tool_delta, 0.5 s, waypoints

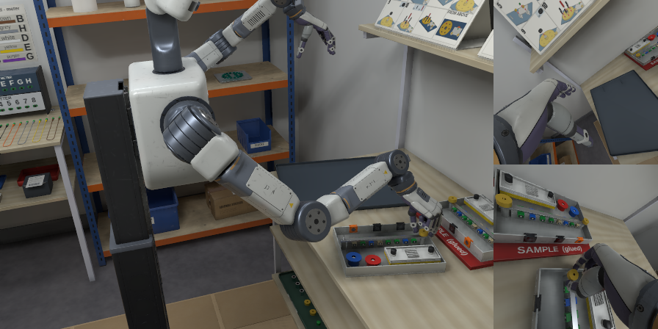R 454 763 1075, -1 100 1, 88 1 -48, 15, tips 17 26 125, 15 67 126, 7 45 70, -10 42 62, -22 41 56. L 209 350 1526, 0 100 0, -97 0 -23, 96, tips 15 12 123, 21 -106 124, 4 -106 125, -13 -107 122, -28 -104 102. Base. Camera 814, -3 44 90, 100 6 0

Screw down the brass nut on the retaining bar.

R500500500500500500485t486512499i513489499m500500499l500500500 L500500500 B500500500
